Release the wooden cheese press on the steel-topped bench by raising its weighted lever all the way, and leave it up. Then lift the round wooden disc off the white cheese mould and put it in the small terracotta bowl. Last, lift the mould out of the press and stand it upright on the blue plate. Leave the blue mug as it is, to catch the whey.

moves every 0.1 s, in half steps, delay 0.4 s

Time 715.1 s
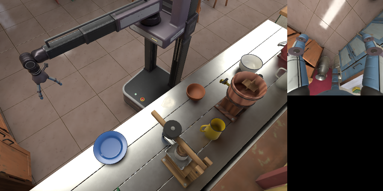C558 R344757434500600500574500433142t500418647i571541647m429541647e364695449

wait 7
R518500497498502501500
R540500495494502502500
R574498490488504503500
R598498487485504504500
R615496482483506505500
R624496482481506505500
R629494479480508503500
R629494479480508503500
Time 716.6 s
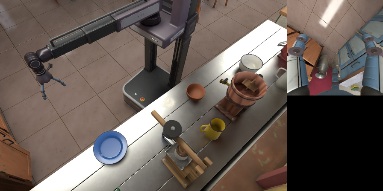C558 R355757432498600494573497432142t500418647i571541647m429541647e376695451

R628492477480508503500
R628492475478506504500
R628490475478506504500
R627488473480506503500
R627486473480506503500
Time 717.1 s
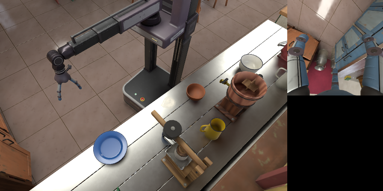C558 R383755427494598480569490429142t500418647i571541647m429541647e405695457

R627484471480506502500
R625484471478506502500
R624484469478508502500
R623482466480506502500
R625482463480506502500
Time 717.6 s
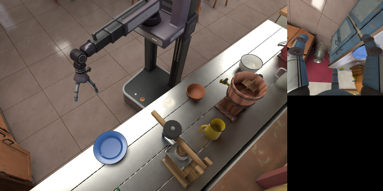C558 R411753421490593466566481428142t500418647i571541647m429541647e433695461

R622478462480506502500
R622478462478506502500
R622476462478506502500
R622478460480506502500
R622476460479504500500
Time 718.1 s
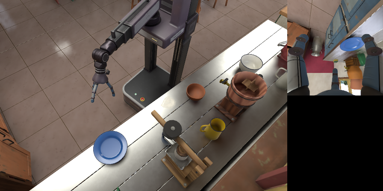C558 R439749413486587452563471428142t500418647i571541647m429541647e460695464

R621474458479504500500
R622472460479504500500
R622472460480504502500
R622472462479504500500
R621470464479504500500
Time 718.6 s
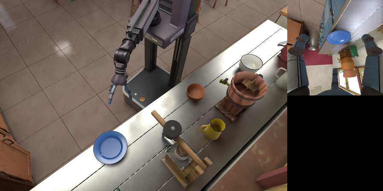C558 R466743403482578440560460431142t500418647i571541647m429541647e484695464

R621470464479504500500
R620468462479504500500
R620468460479504500500
R617468459479504500500
R613468458479504500500
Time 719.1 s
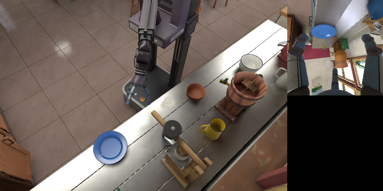C558 R492737395479567429558450436142t500418647i571541647m429541647e507695463

R603470459481502499500
R582476467485502500500
R558482476489502499500
R532490487
R513494494
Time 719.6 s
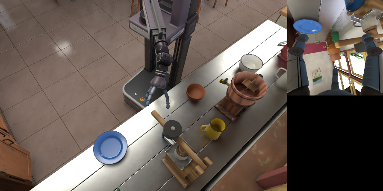C558 R518729385476555420556440442142t500418647i571541647m429541647e528695459

hold
hold
hold
hold
hold
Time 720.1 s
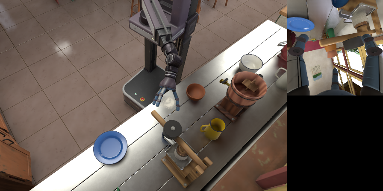C558 R526727382476551418555437445142t500418647i571541647m429541647e535695457

hold
R498508486506502498500t500501500i499500500m501500500
R496518470510508497500t500507500i494497500m506497500
R496532455518516497500t500512500i490494500m510494500
R496542449526524497500t500511500i490494500m510494500
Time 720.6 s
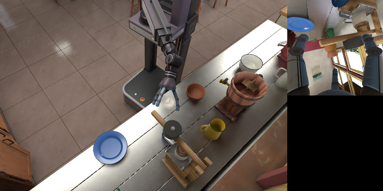C558 R526727382476551418555437445142t500418647i571541647m429541647e535695457

R494546450531528498500t500509499i491495499m509495499
R490548449535530499500t500506500i491495500m509495500
R483548453536526496500t500505500i491494500m509494500
R479548456536522494500t500505500i490494500m510494500
R478542467530516489500t500507500i490494500m510494500
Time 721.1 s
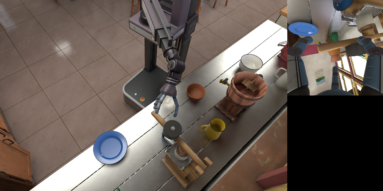C558 R525734374467563429546445430120t500431647i559534647m441534647e539695441

R483534476523510487500t500508500i490494500m510494500
R488526487517506487500t500508500i490494500m510494500
R493522491515502487500t500508500i490494500m510494500
R494518493511502489500t500508500i490494500m510494500
R496514495510502491500t500509500i489494500m511494500
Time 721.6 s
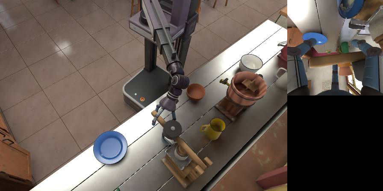C558 R520744365462579452531463413092t500441647i545526647m455526647e539695419

Rt500510500i489494500m511494500
Rt500512500i489494500m511494500
Rt500512500i489494500m511494500
Rt500512500i489494500m511494500
Rt500513500i490494500m510494500
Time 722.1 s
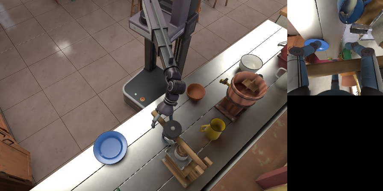C558 R519748364467586460527468409060t500454647i530517647m470517647e536695413

Rt500513500i495497500m505497500
Rt500513500i496498500m504498500
R500500500499500498500t500503499i495497498m505497498
Rt500508496i487492493m513492493
Rt500504500i500500499m500500499
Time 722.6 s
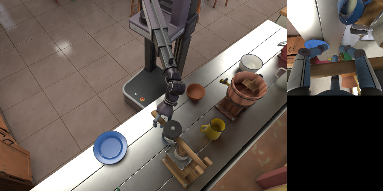C558 R519748364467586461527468409025t500474647i516509647m484509647e535695413

Rt500506499i496498498m504498498
Rt500509497i492496495m508496495
Rt500498501i504502502m496502502
Rt500497502i507504503m493504503
Ri507505504m493505504
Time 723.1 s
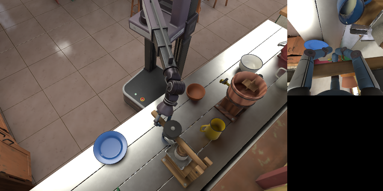C558 R519748364468586460527468409009t500484646i510505644m490505644e535695413

R500492500t500499501e499492498
R500476500e499476498
R500458500e500460500
R498442501e503450503
R498430499e504446505
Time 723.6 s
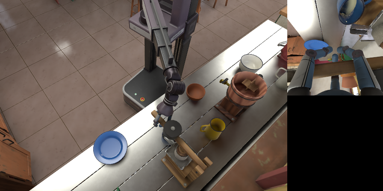C558 R519748364468586460527468409015t500484646i513508646m487508646e535695413

R496430499t500503499e503444503
R496434499e500444500
R496438499t500503499i493502498e497446497
R494446500t500503499i491503498e493446491
R494462500t500504498i489503497e493458491
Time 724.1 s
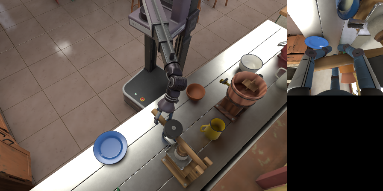C558 R520737364467585459527467410020t500482647i520505648m486508647e536685414

Ri487504497
Ri485504497
Rt500503499i484505496
R491500498500500500500i482505495
Ri481505495
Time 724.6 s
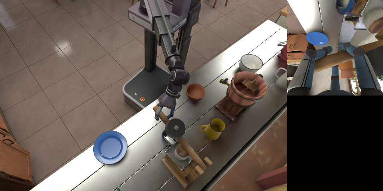C558 R521727364468586460527468409021t500484646i523504648m486508647e536674414

Ri480505495
R491496496499500502500i479505494
R492490494493498506500i478505494
R492478488487494514500i477506493
R493466483481490522500t500501500i476506493
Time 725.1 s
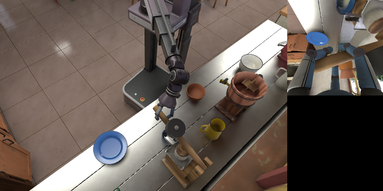C558 R521727364468586460527468409020t500485646i522505648m486508647e536674414

R494456477479486531500i475506492
R492450473481484534500i474507492
R494448471481482536500i472508491
R495446468484480538500i471509491
R494446464486480539500i470510490
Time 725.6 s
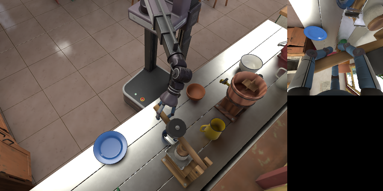C558 R521722363461578451537465414019t500485646i522504647m486508647e540674417

R494446462488480541500t500499500i469511490
R493446458491480542500i468511490
R497448459493482541500i470511490
R509450466497482540500i480510492
R516452469499482540500i486511494
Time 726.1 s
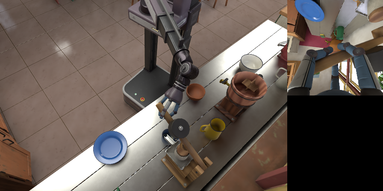C558 R523711358451559436561471426017t500485646i518504646m486508647e546674421

R520454467499480542500i490510497
R522454467501480541500i493509498
R524454466502482543500i496509500
R525454462502484543500i498508500
R526452460500486544500i501508501
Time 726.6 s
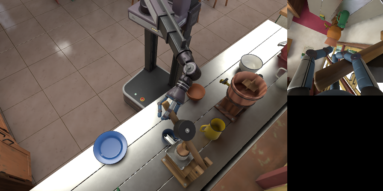C558 R523700351445541427577492437013t500484646i499512641m486508647e550674420

R527450457500486544500i502508501
R531450454500486544500i501508501
R536448451498486544500i499507500
R541444445498488546500i498505500
R545442440496490545500i496504499
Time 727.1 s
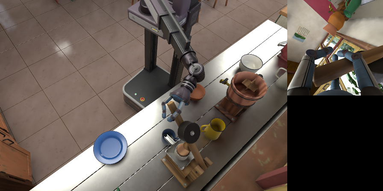C558 R527689344444524421582521447015t500484646i507513645m486508647e555674417

R552442434494490545500i495502499
R557440430494490545500i494501498
R564442424494492545500i493500498
R569444419494494547500i493499498
R575448411496494547500i493498498
